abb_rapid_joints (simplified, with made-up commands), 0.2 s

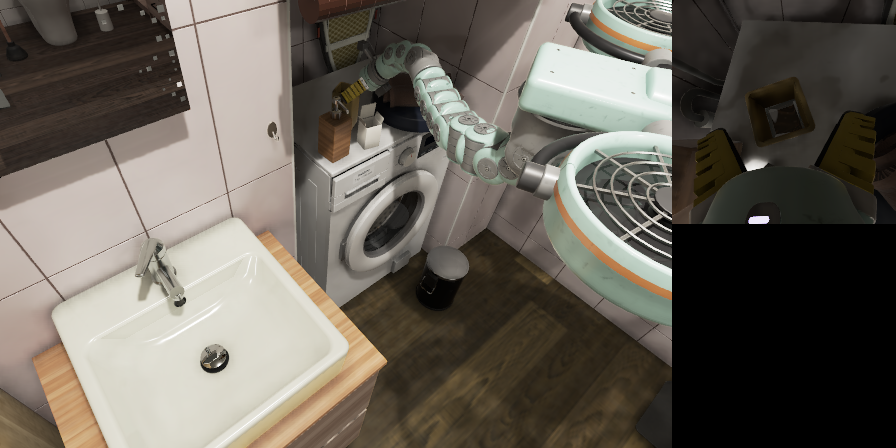R joints 22 27 15 6 33 -25 -43, 747 -347 129, 65 -8 -76, -13 -99 -1, 87. Torso joints 581. Camera 332 711 815, 25 -61 -75, -90 -44 5
MoveAbsJ [22.3,26.6,14.9,5.9,33.1,-24.8,-42.8], v10, fine, tool0;
g_MoveTo 87.0;
Set_torso [580.6];

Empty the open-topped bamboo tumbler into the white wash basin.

MoveAbsJ [23.5,26.8,13.6,4.7,32.5,-23.3,-44.2], v80, fine, tool0;
